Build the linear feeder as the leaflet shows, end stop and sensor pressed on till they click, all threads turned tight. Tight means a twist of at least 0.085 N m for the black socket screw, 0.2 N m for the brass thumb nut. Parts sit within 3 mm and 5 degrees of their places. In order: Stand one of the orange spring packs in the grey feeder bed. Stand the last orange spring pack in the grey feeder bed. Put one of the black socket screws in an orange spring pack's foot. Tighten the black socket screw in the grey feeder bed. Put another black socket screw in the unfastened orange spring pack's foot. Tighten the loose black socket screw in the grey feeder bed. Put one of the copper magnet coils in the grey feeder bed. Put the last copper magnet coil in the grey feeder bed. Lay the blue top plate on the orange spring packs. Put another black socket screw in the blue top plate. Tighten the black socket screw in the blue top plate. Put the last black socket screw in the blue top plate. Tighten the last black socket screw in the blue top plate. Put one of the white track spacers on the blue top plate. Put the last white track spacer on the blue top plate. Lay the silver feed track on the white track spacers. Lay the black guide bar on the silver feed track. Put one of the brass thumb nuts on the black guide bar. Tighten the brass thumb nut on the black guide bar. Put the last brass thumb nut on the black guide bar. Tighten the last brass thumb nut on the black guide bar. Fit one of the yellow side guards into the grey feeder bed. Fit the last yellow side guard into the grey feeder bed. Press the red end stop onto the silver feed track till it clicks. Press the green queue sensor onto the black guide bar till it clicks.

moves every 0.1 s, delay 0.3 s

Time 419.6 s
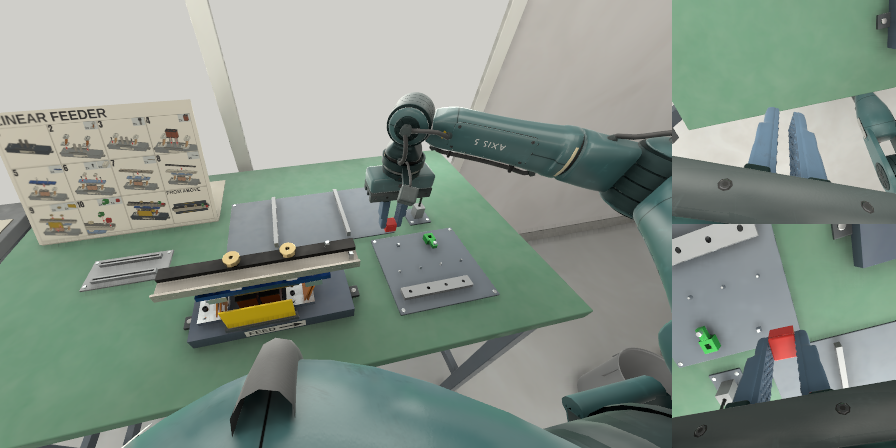C547 R526596339500600501401500484021e596547309 L385570281500600500597499476011e366539213 E489545

R472482468500498500500
R476491472499498500500
R481498479499498500500
R488503487
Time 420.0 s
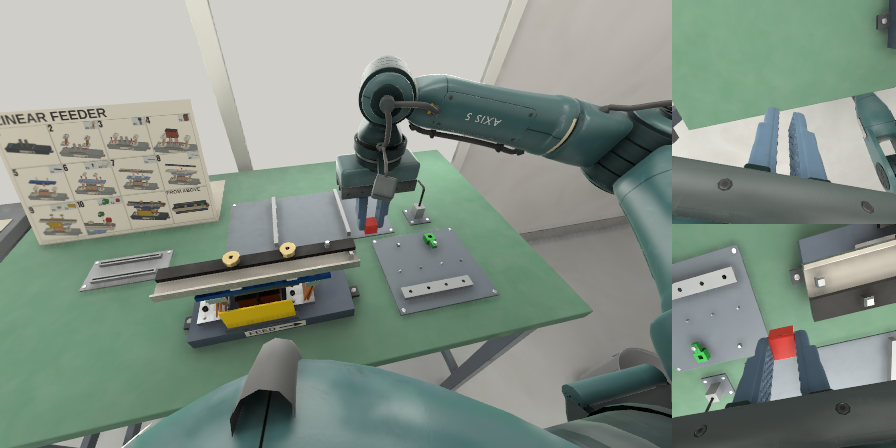C547 R513582324500600501402500481021e589541313 L385570281500600500597500476011e367539213 E489545

R494506494
hold
hold
hold
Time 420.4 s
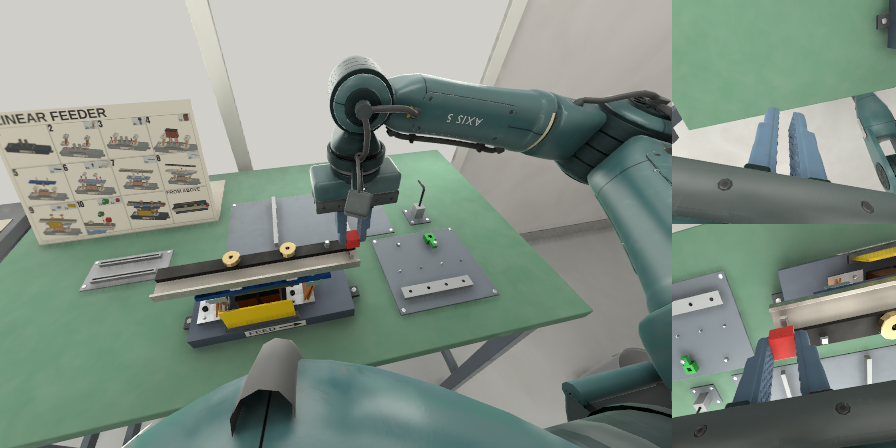C547 R506582316500600500402500479021e581539316 L385570281500600500597499476011e367539213 E489545

R500501499
R501502497501500500500
R501503496
R501503496
R501504497
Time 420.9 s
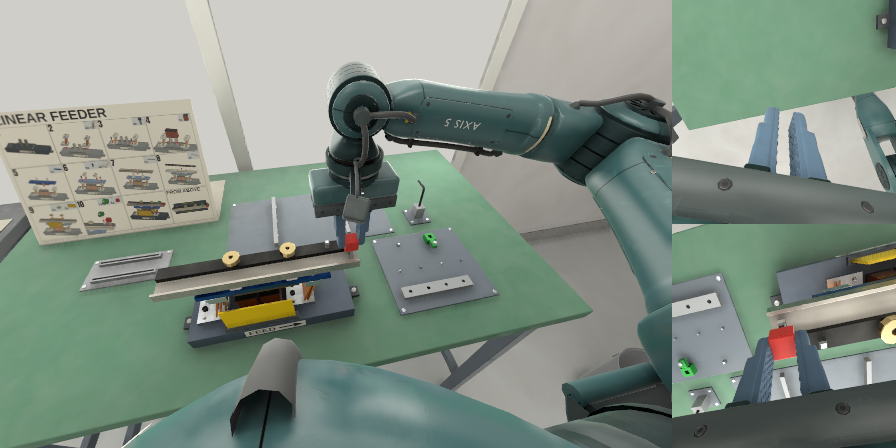C547 R506583316500600500402500479021e581540316 L385570281500600500597499476011e367539213 E489545

R500504498
R500504500
R500504500
R500505500
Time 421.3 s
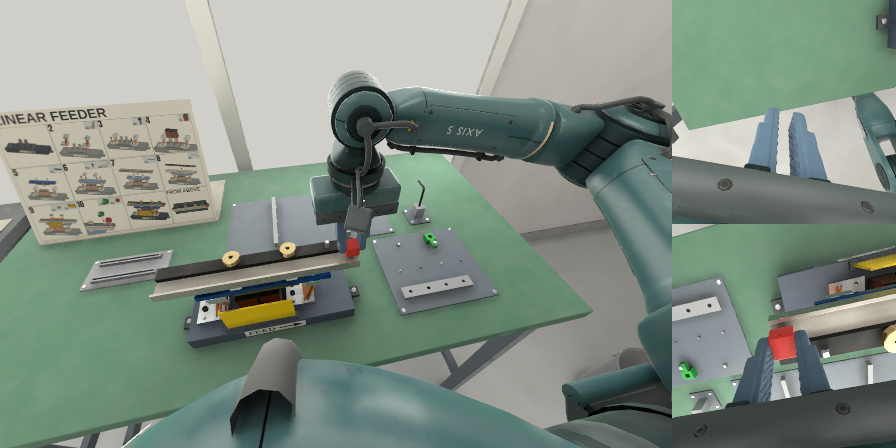C547 R507584314500600501402500479021e581540316 L385570281500600500597499476011e366539213 E489545

R500505500
R500504500
R500503500
R500503500
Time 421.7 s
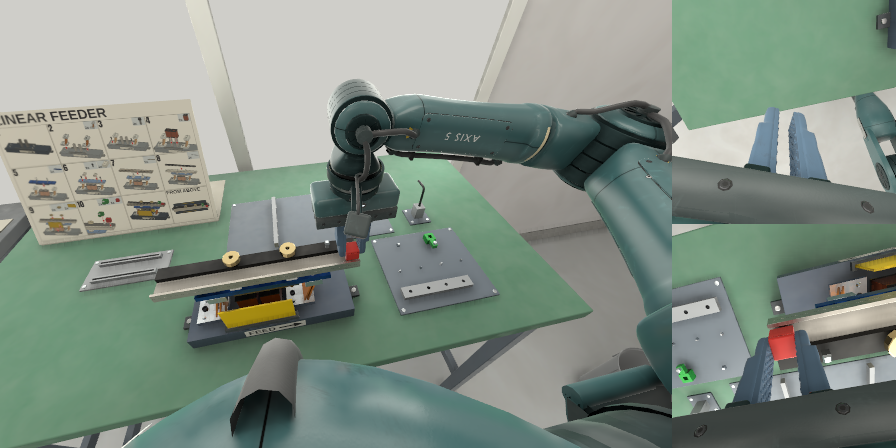C547 R506586314500600501402500479021e581542316 L385570281500600500597499476011e366539213 E489545

R500503500
hold
R500500500
hold
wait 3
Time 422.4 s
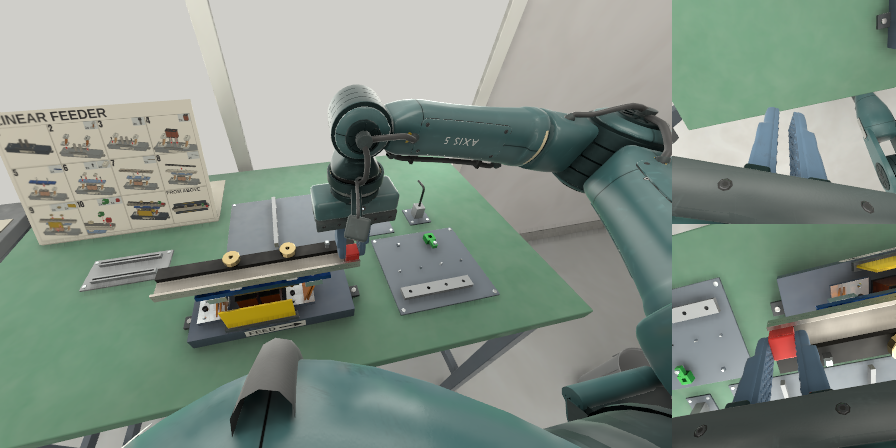C547 R506587314500600501402500479021e581542316 L385570281500600500597499476011e367539213 E489545

hold
R500502500
R500504500
R500506500
R500508500
R500509500
R500511500
R500513500
R500514500
R500514500500500500500
hold
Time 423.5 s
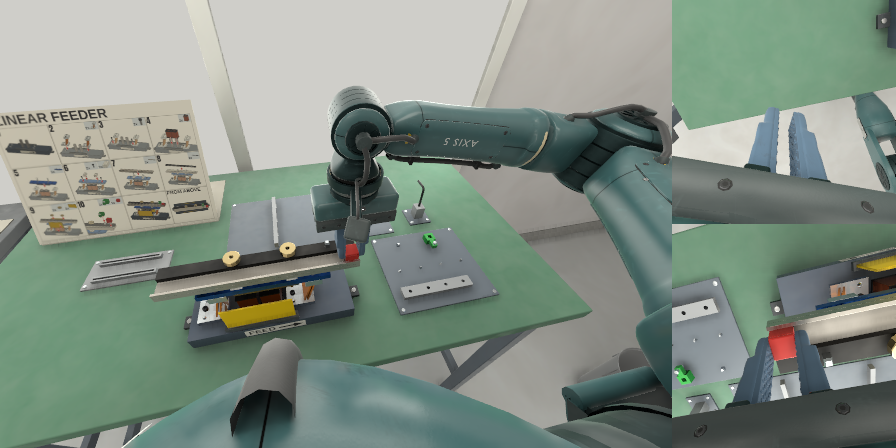C546 R506588314500600501402500479021e581543317 L385570281500600500597500476011e366539213 E489545

hold
R500512500
R500509500
R500507500
R500504500
R500502500
R500499500
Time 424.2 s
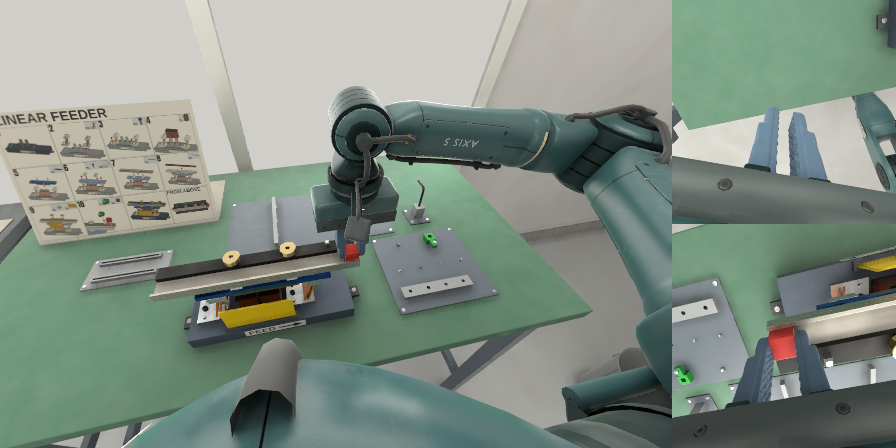C547 R506588314500600501402500479021e581543316 L385570281500600500597499476011e366539213 E489545

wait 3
R500499500500500500510
R500499500500500500509
hold
hold
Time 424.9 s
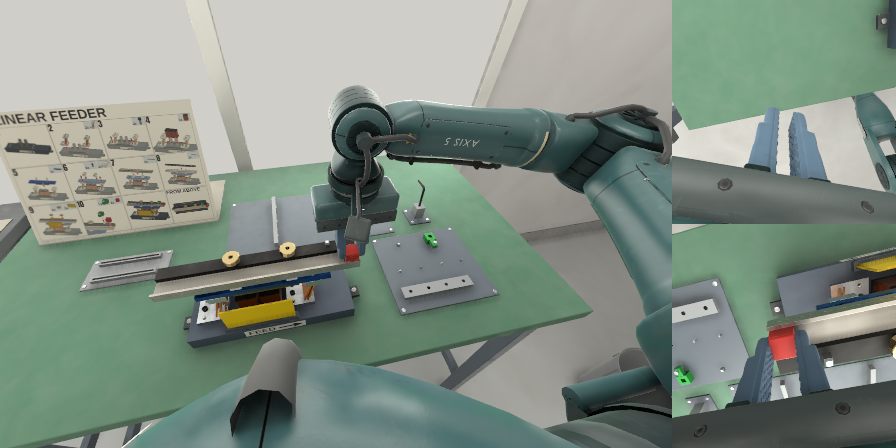C547 R506588314500600501402500479021e582542316 L385570281500600500597499476011e366539213 E489545

R500497500
R500490500
R504486503
R512485509
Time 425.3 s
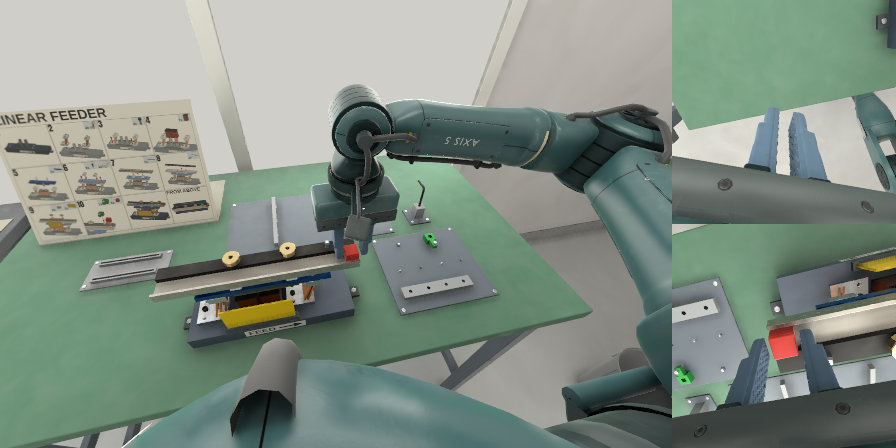C547 R506587314500600501402500479030e582542316 L385570281500600500597499476011e367539213 E489545

R524490518
R536500527
R544509533500501500500
R546515534
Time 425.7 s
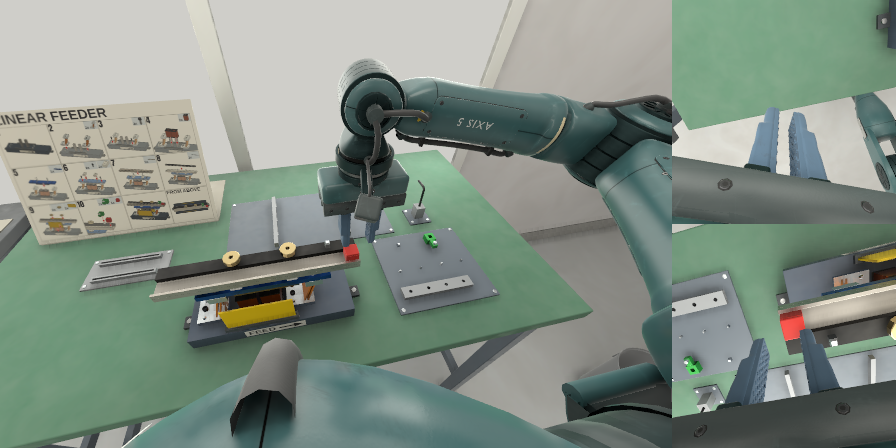C547 R510581317500600501402500479030e584540315 L385570281501600500597499476011e367539213 E489545

R546519534500501500500
R545523534
R543527533500501500500
R541532532
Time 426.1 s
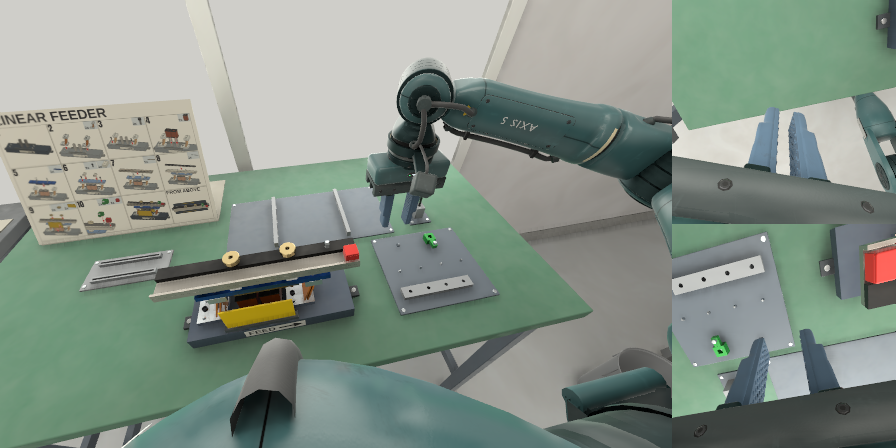C547 R529586331500600501402500480030e598542308 L385570281501600500597499476011e366539213 E489545

R538535529e512507489
R532538524
R523536518
R514532511
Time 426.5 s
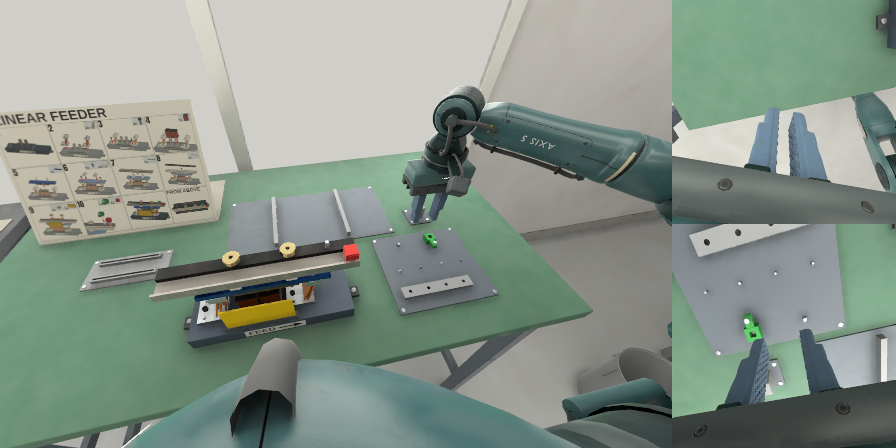C547 R548599346499600500402499481030e608547301 L385570281500600500597499476011e366539213 E489545

R508525506
R503517503
R500509501500501500500
R500503500
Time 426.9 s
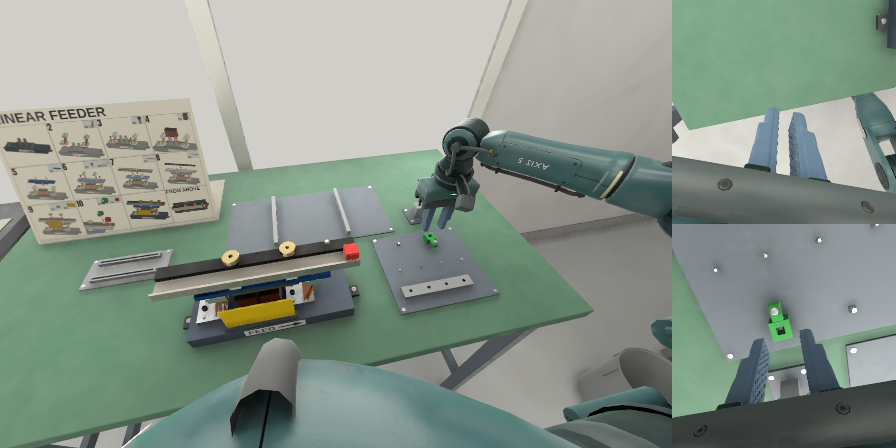C547 R557613353499600500402499481030e609551298 L385569281500600500597499476011e366539213 E489545

hold
hold
R499500500
hold
hold
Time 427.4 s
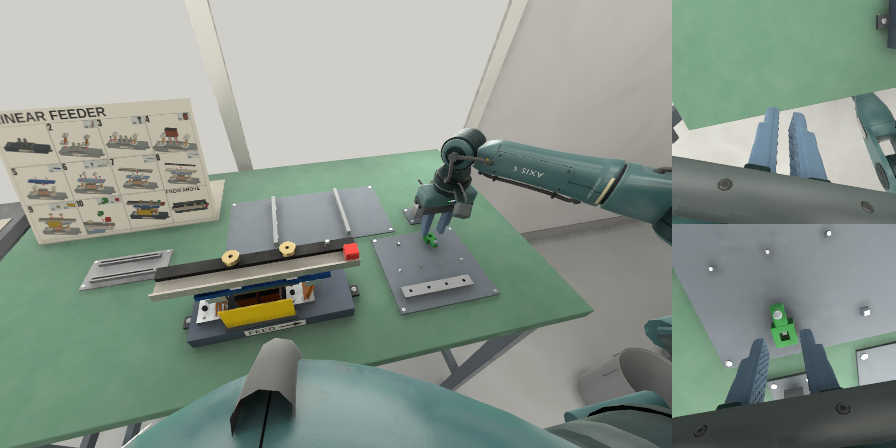C547 R558617353499600500402499482030e609552298 L385569281500600500597499476011e366539213 E489545

R499500500
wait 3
R500506500500498499500
R501512499500497499500
R501514499500498500500
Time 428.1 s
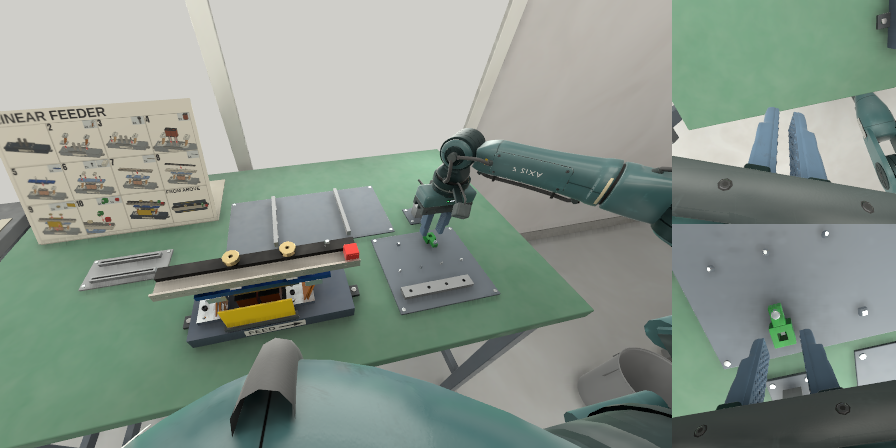C547 R557617353499600500402499482030e609552299 L385569281500600500597499476011e366539213 E489545

R501512499
R500507500
hold
hold
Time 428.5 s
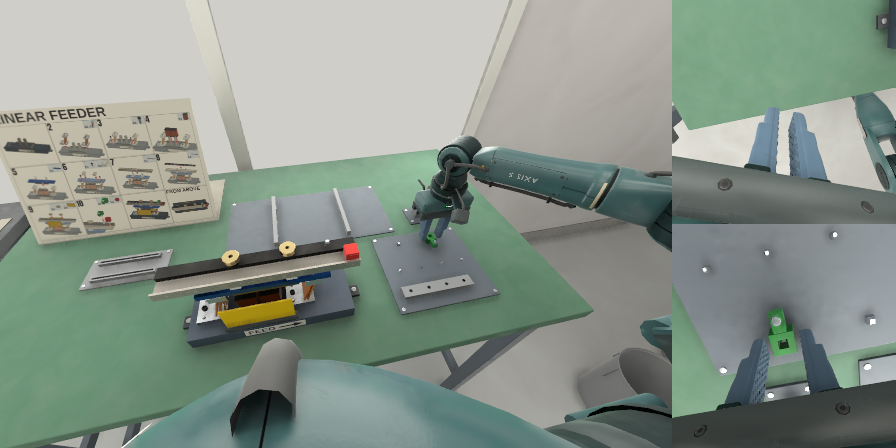C547 R557621353500600500402500479030e609554299 L385569281500600500597499476011e367539213 E489545

R500500500500500500481
hold
hold
hold
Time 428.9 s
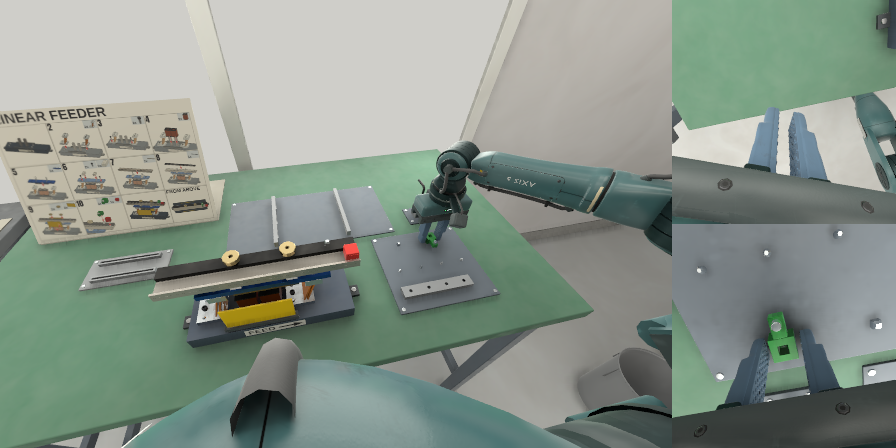C547 R557623353500600500402500479029e608554299 L385569281500600500597499476011e366539213 E489545

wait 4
R501500500
hold
hold
hold
R500494500
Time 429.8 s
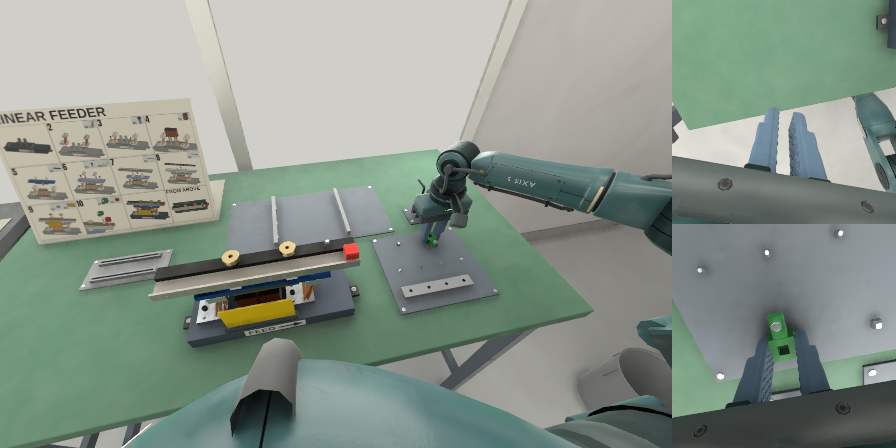C547 R558623353500600500402500479021e608554299 L385569281500600500597499476011e367539213 E489545

R500487499
R498479499
R495472498
R487464494
R478458489
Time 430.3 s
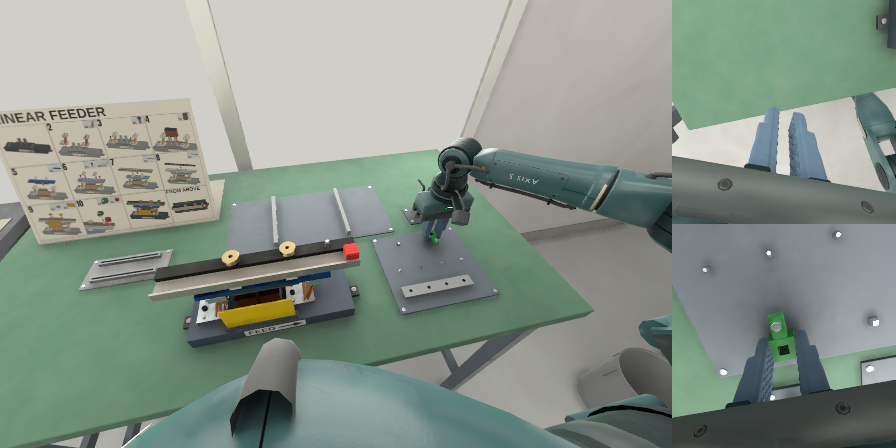C547 R558620353500600500402500479021e609553298 L385569281500600500597499476011e367539213 E489545

R469458484
R462462480
R458467478e483487515
R456472477e478488517
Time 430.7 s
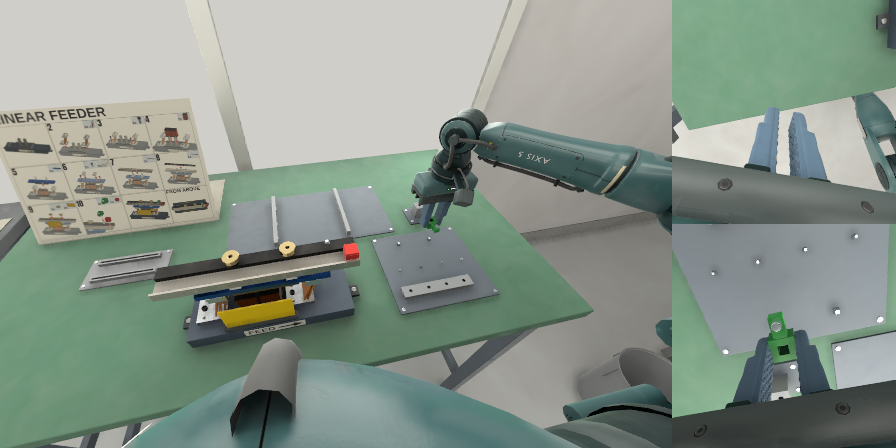C547 R552604350500600501402500479021e609549300 L385569281500600500597499476011e366539213 E489545

R454476476e473490519
R453480475e468491520
R452483474e467492518
R452484475
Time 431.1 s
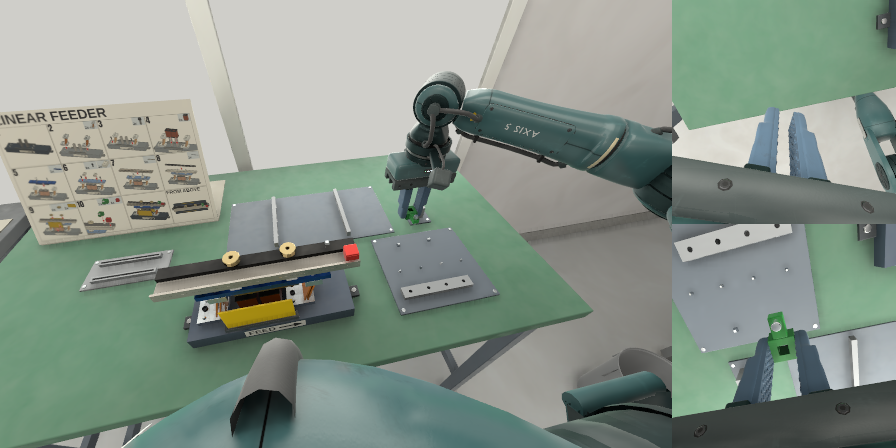C547 R534590341500600501402500479021e601545306 L385570281500600500597499476011e367539213 E489545

R455489477
R459494478
R466499482500500500500
R474502487
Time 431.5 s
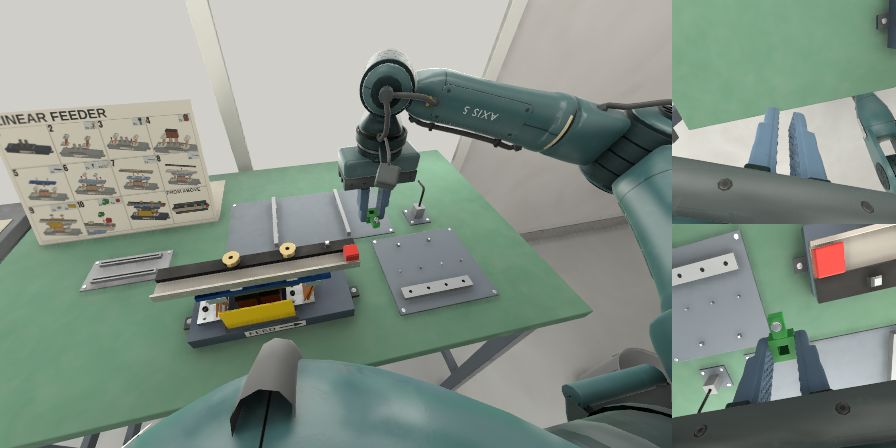C547 R513582329500600501402500479021e586540314 L385570281500600500597500476011e367539213 E489545

R485505492
R493506496
R498504499
R499502500
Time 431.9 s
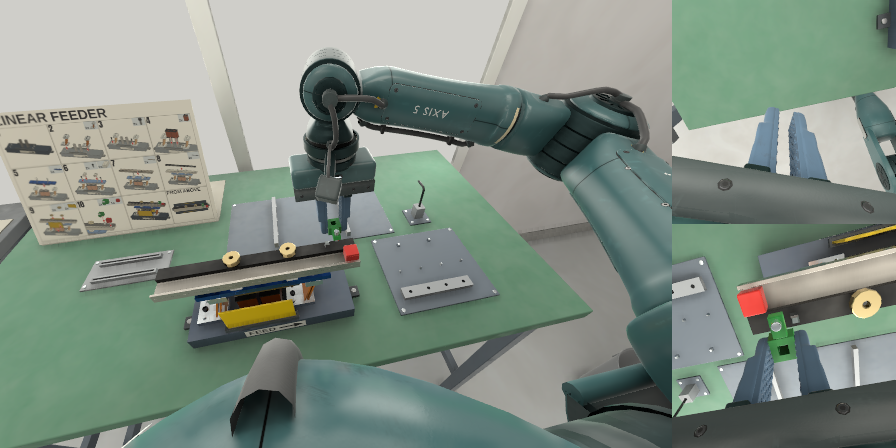C547 R498581321500600500402500479021e572539319 L385570281500600500597500476011e367539213 E489545

hold
hold
hold
R500500499
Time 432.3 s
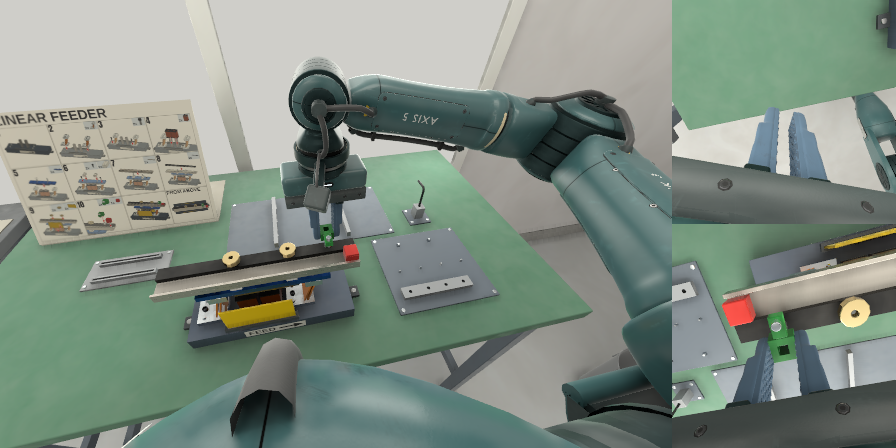C547 R496583320500600500402500479021e571540319 L385570281500600500597499476011e366539213 E489545

R501501497
R501503496
R501503495
R501503496
R500504498
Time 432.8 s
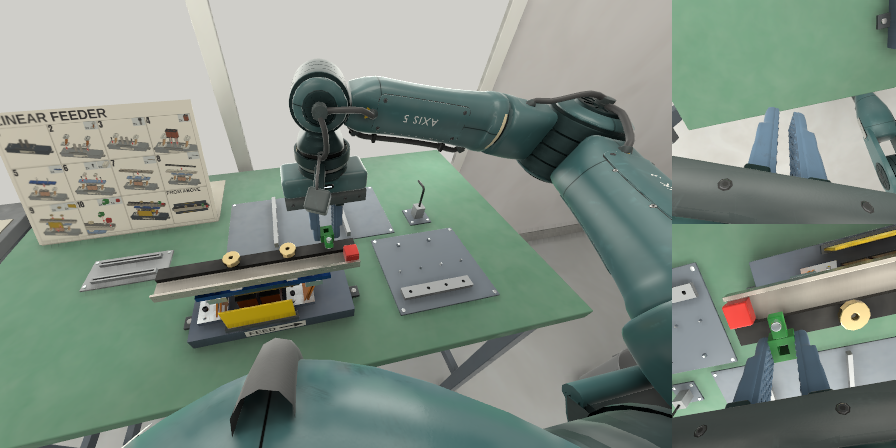C547 R496583319500600500402500479021e571540319 L385570281500600500597499476011e367539212 E489545

R500504500
R500504501
R500504501
R500504500
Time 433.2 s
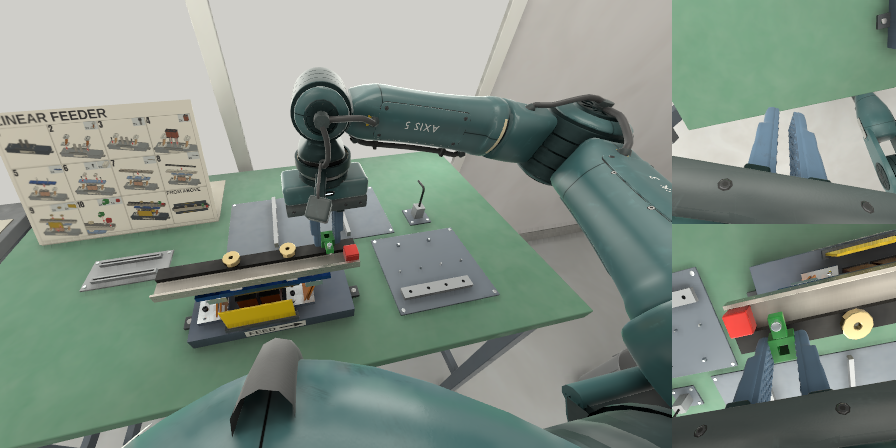C547 R496585318500600500402500479021e571541319 L385570281500600500597499476011e366539213 E489545

R500504500
R500504500
R501503500
R501503500
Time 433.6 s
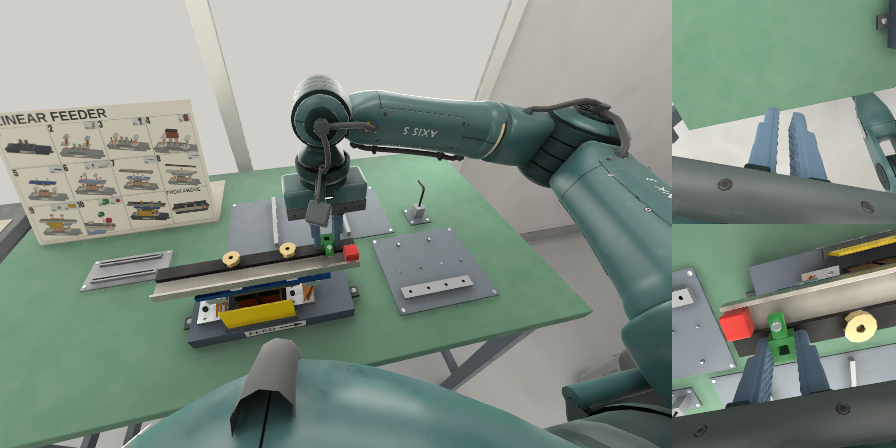C547 R496586318500600500402500479021e571542319 L385570281500600500597499476011e366539212 E489545

R500503500
R500500500
hold
hold
hold
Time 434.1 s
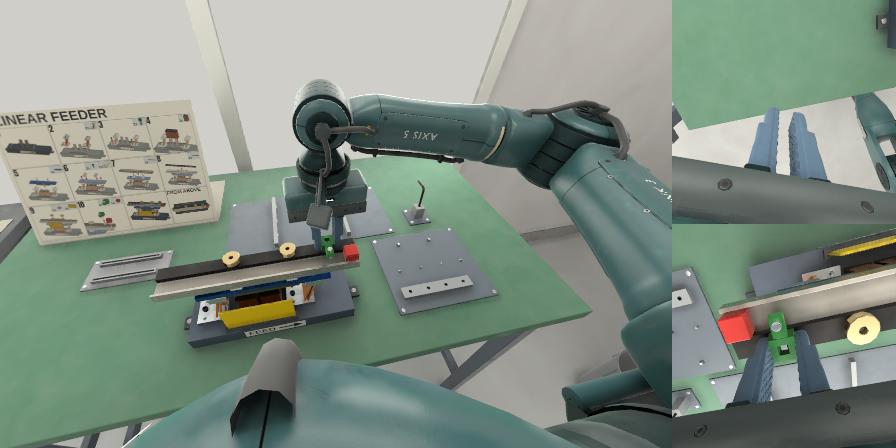C547 R496587318500600500402500479021e571543319 L385570281500600500597500476011e366539213 E489545

hold
hold
hold
R500502500
R500504500
R500506500
R500508500
R500509500
R500511500
R500513500
R500515500
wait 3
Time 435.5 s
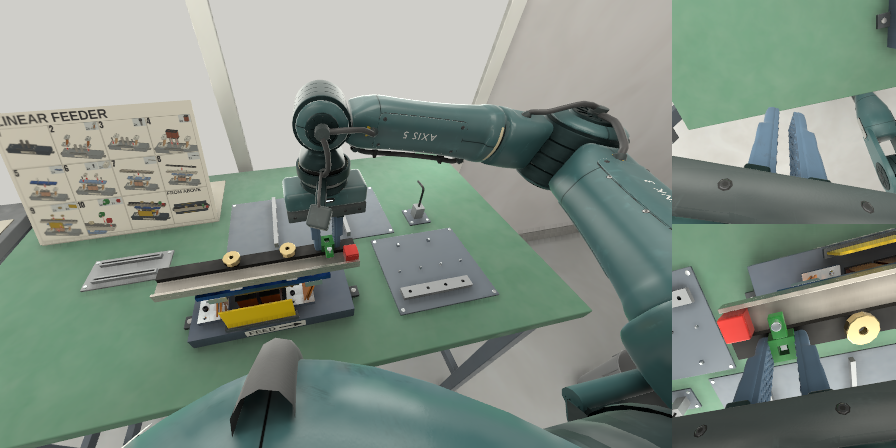C546 R496587319500600501402500479021e571543319 L385570281500600500597500476011e366539213 E489545

R501517500
R501518500
R501519500
R500521500
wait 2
